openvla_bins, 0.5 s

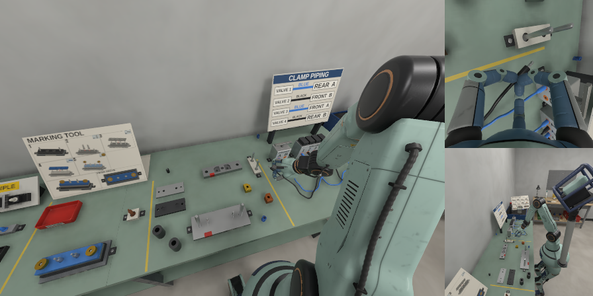R 262 114 745, -32 24 92, 47 -80 37, 2, tips 0 -11 133, 5 3 129, -9 6 133. Base. Head -15 45. Camera 673, 0 -71 -71

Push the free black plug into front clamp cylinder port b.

199 117 128 134 160 163 0 128 128 127 127 128 128 128 128 128 128 128 128 128 128
